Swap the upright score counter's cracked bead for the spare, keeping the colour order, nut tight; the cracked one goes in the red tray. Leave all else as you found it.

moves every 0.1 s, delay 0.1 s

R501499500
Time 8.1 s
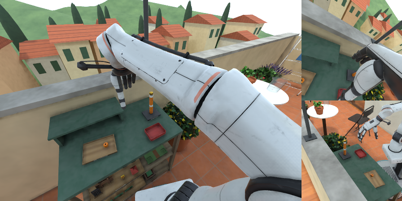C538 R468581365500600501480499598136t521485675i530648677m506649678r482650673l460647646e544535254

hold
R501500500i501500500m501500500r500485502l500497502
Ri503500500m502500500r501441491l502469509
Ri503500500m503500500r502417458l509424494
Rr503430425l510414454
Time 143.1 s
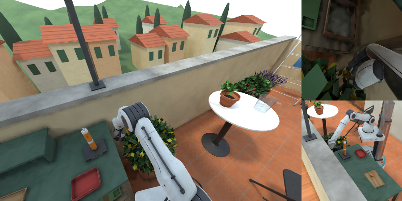C538 R441729398540589522408539507008t521552676i534583679m508580676r486561579l469559572e488584329

R498492499497502505500t502508498i498493498
R498490499499501505500t502503499i499495498m501502501
R498490499500500505500t502504499i499495498r499500501l500500501
R498490499499502505500t502503499l501500501
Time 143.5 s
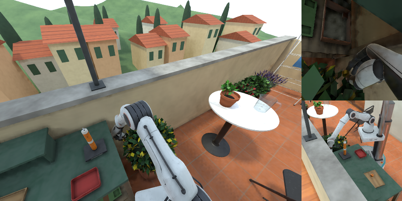C538 R439727398534592517406533509008t521552676i534583679m508580676r486561579l469559572e490582329

R499490498497505504500t502505499
R499489498496507504500i499496499r500500501l501500501
R500489498496509504500t501505499
R502489498496509503500
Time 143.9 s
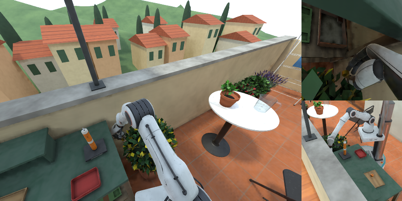C538 R438723397529595512405527514010t522551676i534582678m509582677r485561580l469559573e492579329

R502487497496509503500t501506499i499494499m500499500
R502485497497509503500t501505499i499495499
R503484496497508503500t501506498
R504483496498508503500t501507498i499494498r500500499
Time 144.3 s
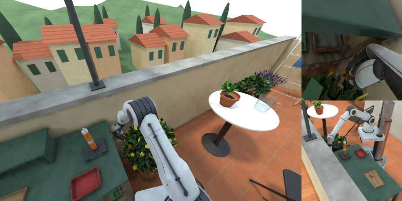C538 R438718395525597503406524526009t522551677i534582679m509581677r486561581l469559573e495575328

R504484496498508503500t501509497i499493497m500499499l500500499
R503483497498506503500t502510497m499498499r500501498
R503482497498505503500t502511497i498492497
R504481498498503502500t503511497i498491497m500498499
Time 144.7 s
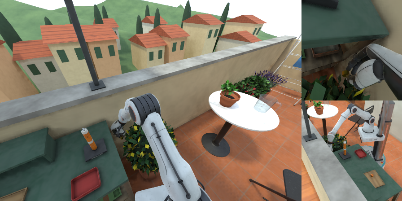C538 R439711394520598498409520535008t521552676i534582678m509580676r486561580l468559573e498570325

R504480500498501502500
R504479500499499502500t503511497i498490497m500498500
R503478500499499502500
R503478500499499502500
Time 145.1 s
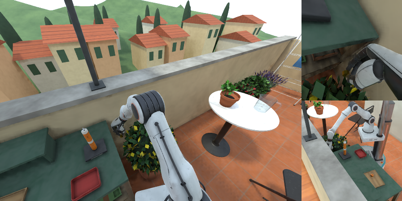C538 R440703393517598496409517537006t521553676i534583678m509578675r486561580l468559572e501565323

R504478502499499502500
R504478502499498501500
R503475502499497501500
R502474501498497502500
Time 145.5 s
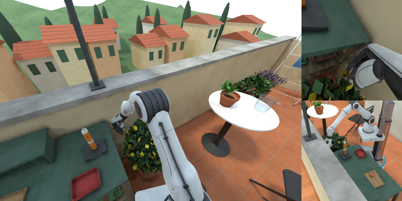C538 R441694394514599495408515535005t521553676i534583679m508577676r486561580l468559572e504561320

R502473502498497502500
R502474501499497501500
R502474500500497501500
R502474497500497500500t503512497i498488497m500499500
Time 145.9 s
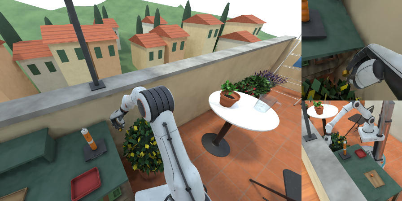C538 R441683394512599494406513530005t521553676i534583679m508577676r486561580l468559572e507557318

R500473492501497499500
R498473487503496497500
R498474483504496496500
R499477479505496496500
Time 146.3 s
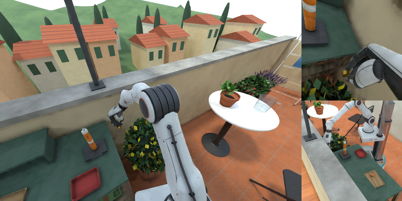C538 R441672392514599498404514526005t520553676i535582679m508576676r486561580l468559572e509552312

R500480475505495496500
R502484470505494495500
R505488466505494495500
R507492463504493496500
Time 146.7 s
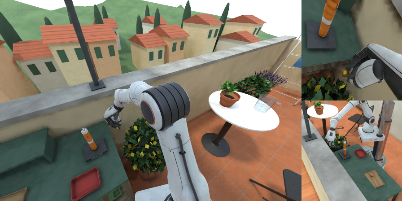C538 R442663382520598507404518521004t520553676i535582679m508576676r486561580l468559572e512544300

R508494463504493497500
R508495463504493497500
R508495462504493496500
R508495463503493496500
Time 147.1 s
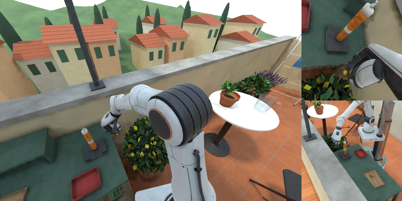C538 R445661367523596517403521512004t520553676i535582679m508576676r486561580l468559572e518538288

R508495462504493497500t505512496i497488495
R508496462504493497500
R507496463504493497500
R503496463504494498500
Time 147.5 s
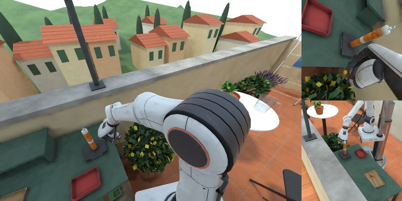C538 R448659351525593527403525504005t521553676i534582679m508576676r486561580l468559572e525535276

R498496463504494498500
R492497464504493498500
R485498467503493498500
R478498472502494498500
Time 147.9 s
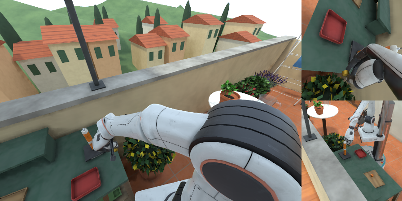C538 R447657336525590536404528496005t521553676i534582679m508576676r486561580l468559572e532534267

R473499478502495499500
R469500482501496500500
R467500484501496500500
R467500485501496501500
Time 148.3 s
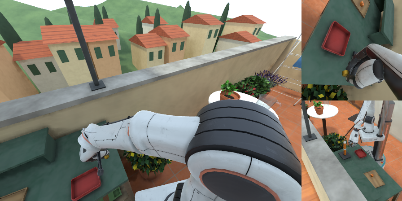C538 R435657326524588542405531490005t521553676i534582679m508576676r486561580l468559572e528534269

R468500486501496501500
R468500486501496501500
R468500486501496501500
R468500486502496501500
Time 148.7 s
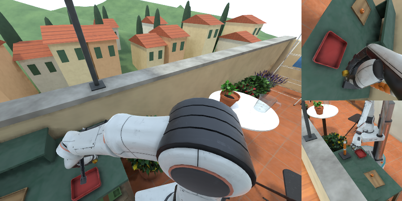C538 R421657320522586545406531485005t521553676i534582679m508576676r486561580l468559572e519535271

R467500486502496501500
R471502488501496501500
R477506491501497501500
R485510496500498501500
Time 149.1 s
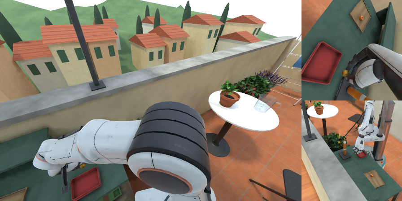C538 R406658314519585549407532481005t521553676i534582679m508576676r486561580l468559572e509538272

R492514500
R497516503
R500515503
R500510502
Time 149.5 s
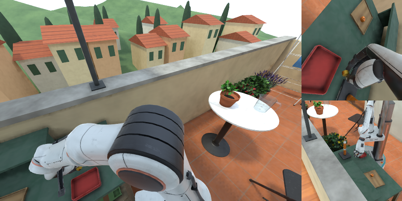C538 R401664313519585549407532480005t521553676i534582679m508576676r486561580l468559572e503540273

hold
Rt504508498i498490497m500502500
R501499500501499501500t503504499i498492498m500503501
Rt503505499r500500501
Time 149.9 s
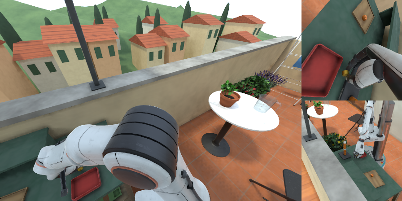C538 R401667314518585549407531479005t521553676i534582679m508576676r486561580l468559572e501541273

R501499500i498493498r500499501l501500501
R500501501501501498500t502507498
R498504502502503495500
R497507501503504494500t499505499m500499500
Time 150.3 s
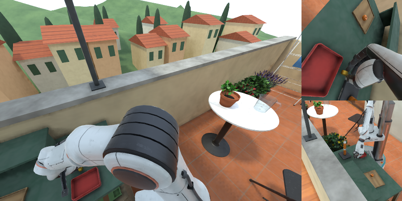C538 R401667314518585550408532480001t523555676i533577677m508579677r486560581l469559573e501541273

R497507501504504493500t498504499i500499500
R498506501504503495500t498499501i501498501m501498501r500497513l501496512
R499505501502501497500t499500501m501498501
R501504501m500497501l501498509
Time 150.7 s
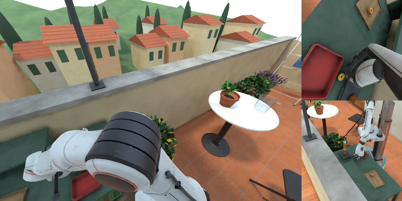C538 R400670315529580553410541487000t522559675i533576678m509578677r486559584l469557576e494545273

R501503500t500499500m499500500
R501502500t500504499i499496499m500498499r500500499l501501499
Rt501510497i499494498m500496498r500500496l501500496
Rt501513496i498493498m500494498r500500496l501501496
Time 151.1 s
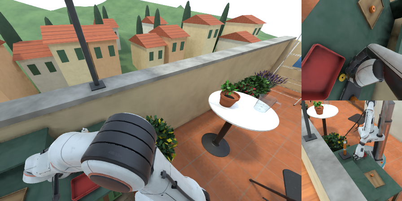C538 R400672315530579553410542487000t522558676i534573678m509576677r486557593l470555585e492545274

R501498500t500505498i499497498m500498499r500500496l501501496
R501491500499500500500t500501500i499499499m500501500r500500496l501501496
R502483500498500501500r500501496l500500497
R503481499493500503500i500498500r500501497l500501497
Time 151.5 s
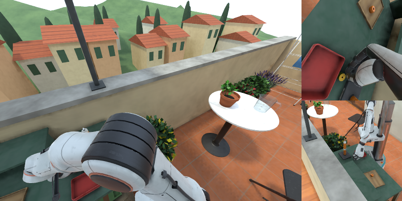C538 R400670315530580553411543486000t521560676i533573678m509574677r486557588l470557579e493545274

R506486498488500505500m500499500l500501499
R506490499485500508500
R507492499484501509500l500500501
R507493499483502509500r499501501
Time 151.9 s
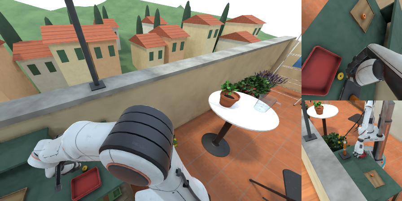C538 R401665314523588541408533480000t521559676i534573678m509575677r486558585l470557577e500541275

R507493499483503509500
R507494499484503509500
R507494499484503510500
R507494499485504510500
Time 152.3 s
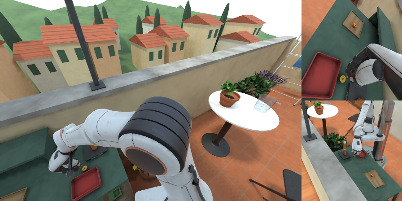C538 R404662312512598518404516477000t521559676i534573678m509574677r486559586l469557578e507539278

R506495499487504509500
R504498499492503505500
hold
hold
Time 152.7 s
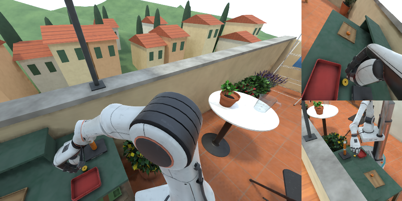C538 R405661310500600501402500480000t521559676i534573678m509574677r485559586l469557578e510538279

R501499500
R501499500
Rt500495501i501508502m499497498
Rt500477504i501527505m498486481r500499501
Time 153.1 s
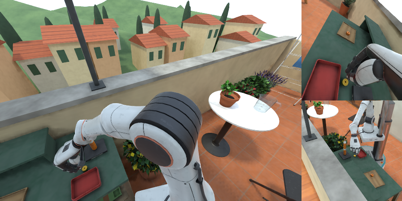C538 R405661310500600500402500480000t521559676i534573678m509574677r485559586l469557578e510538280

Rt498454504i496553503m498481455r500500503l501499502
Rt501445501i492555499m500489442r500500503l500500502
Rt501454497i490540496m501501455r500500503l500500504
Rt501469494i492525494m502506476r500500503l500500502
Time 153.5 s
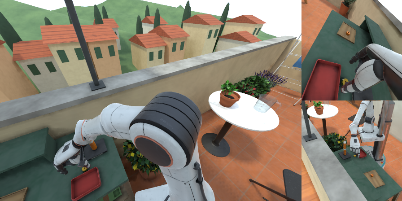C538 R405661310500600500402500480065t521507680i529631681m507556621r486559589l469557580e510538280

Rt499483496i494512496m501504491r500500503l500500502
Rm501502496r500500503l501500502
Rt500497499r500499502
Rt501507502i500498501r500499502l501498502
R501499500500506500500t501513502i500492502
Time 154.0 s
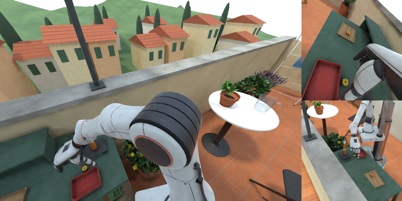C538 R405661310500600500402500480099t521484675i521648676m509562606r486558593l469557583e510538280

R502499499500514500500t500516501i500489501
R502499499500518500500t500511500i500489501
R502498499501519501500t500509500i500489500
R503499499501517500500t500511500i500488500
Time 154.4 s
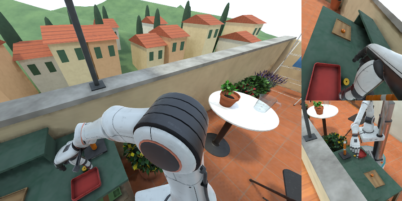C538 R405661310500600499400500497077t522501677i522636678m509562606r486557594l470555585e512537277

R503499499501515500500t500512500i500489500
R502499500501514500500t500510500i500489500
R502499500501512500500t500509500i500489500
R501499499501510500500t500509500i500489500
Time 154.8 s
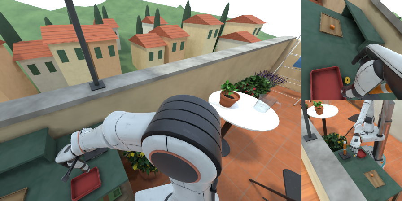C538 R406661310500600499402500522057t522514677i522622678m509562606r486557594l470555585e516536274

R501500499501510500500t500509500i500488500
R501500499500510500500t500509500i500488500
R502499500500510500500t500509500i500488500
R502499500501510500500t500510500i500494500
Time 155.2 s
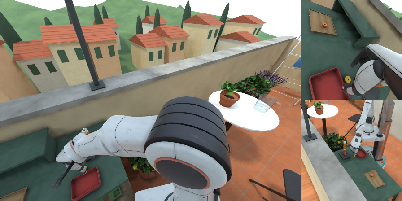C538 R406661310500600499407500537038t522524677i522606678m509562606r486557594l470555585e516536273

R502499500501511500500t500500499
R501499500500512499500t500504499i500493499m500500499r500500499l501501499
R501499500500514499500i499498500m500501500r500499500l501500500
R502499500501516500500i500496499r500500499
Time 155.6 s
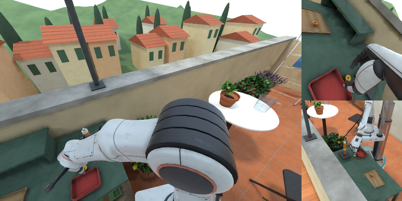C538 R406661309500600499414500551028t522530676i522599678m509561605r486557594l470555584e517536271

R502499500501517500500t500499500i500502500m500500501r500500501
R502499500501518500500t500499501i500499500
R502499499501519500500t500505499i500495499m500500498r500500498l500501499
R503499499500520499500t500511498i501489498m500499495r500500496l500500496
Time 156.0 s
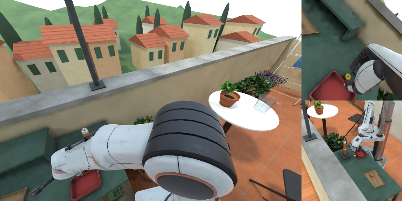C538 R407661310500600500430500571026t522533676i522597678m509562606r486557594l470555585e515536270

R502500499500520499500t499501500i499502500m500500501r500501500l500500501
R502501499500519499500i499506501r500500502l500500502
R502500499501519499500m499501503
R503500499500519499500
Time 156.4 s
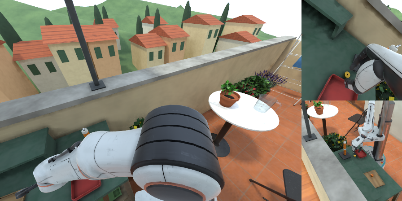C538 R407661309499600500454500589021t521537676i522596678m509561605r486557593l470555584e511537269

R502500499500519499500
R503500499500519499500
R502500499500519499500
R502500499500519499500
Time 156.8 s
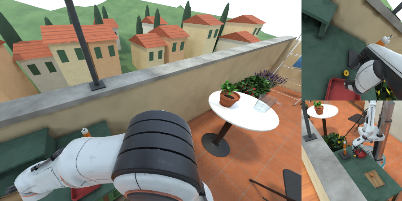C538 R408661309499600500481500598024t521535676i522597678m509562606r486557594l470556585e505539268

R502500499500519499500
R502500499500519500500
R501501500500519500500
R501500501500519499500
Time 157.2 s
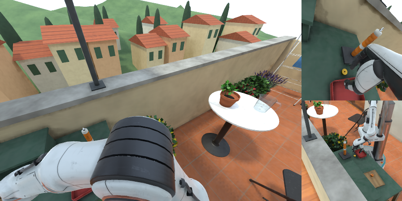C538 R409661309499600500510500599024t521535676i522597678m509562605r486557594l470556585e498542268

R501501503500519499500
R500501504500519499500
R499501504500519499500
R499501504500519500500
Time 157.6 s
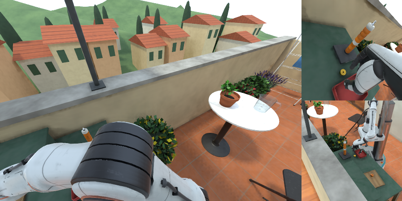C538 R409661310500600501539500592024t521535676i522598678m509562606r486557594l470556585e490546269

R500501504499519500500
R500501505499519500500
R499501505500519500500
R499501505500519500500i500501500
